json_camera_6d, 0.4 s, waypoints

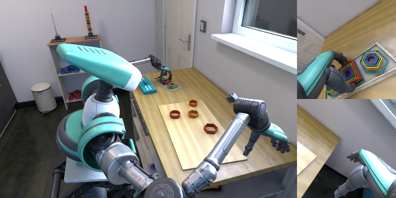R 382 169 679, 5 86 50, 97 -16 19, 96, tips 15 -12 123, 21 106 124, 4 106 125, -13 107 122, -28 104 102. L 137 -148 1584, 6 86 50, -83 32 -46, 60, tips 15 -7 124, 24 -82 125, 6 -83 126, -10 -41 64, -21 -39 57. Base. Camera 696, -5 -87 -50
{"right": {"position": [0.382, 0.169, 0.679], "rotation": [-0.247, -0.474, 0.845, 0.968, -0.164, 0.191], "gripper": 0.096, "thumb": [0.015, -0.012, 0.123], "index": [0.021, 0.106, 0.124], "middle": [0.004, 0.106, 0.125], "ring": [-0.013, 0.107, 0.122], "little": [-0.028, 0.104, 0.102]}, "left": {"position": [0.137, -0.148, 1.584], "rotation": [0.555, 0.390, -0.735, -0.830, 0.320, -0.457], "gripper": 0.060, "thumb": [0.015, -0.007, 0.124], "index": [0.024, -0.082, 0.125], "middle": [0.006, -0.083, 0.126], "ring": [-0.010, -0.041, 0.064], "little": [-0.021, -0.039, 0.057]}, "base": [0.000, 0.000, 0.000]}

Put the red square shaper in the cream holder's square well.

{"right": {"position": [0.383, 0.169, 0.679], "rotation": [-0.247, -0.474, 0.845, 0.968, -0.164, 0.191], "gripper": 0.096, "thumb": [0.015, -0.012, 0.123], "index": [0.021, 0.106, 0.124], "middle": [0.004, 0.106, 0.125], "ring": [-0.013, 0.107, 0.122], "little": [-0.028, 0.104, 0.102]}, "left": {"position": [0.138, -0.146, 1.585], "rotation": [0.555, 0.391, -0.735, -0.830, 0.318, -0.458], "gripper": 0.064, "thumb": [0.014, -0.005, 0.124], "index": [0.024, -0.084, 0.125], "middle": [0.006, -0.085, 0.126], "ring": [-0.010, -0.041, 0.064], "little": [-0.021, -0.039, 0.058]}, "base": [0.000, 0.000, 0.000]}
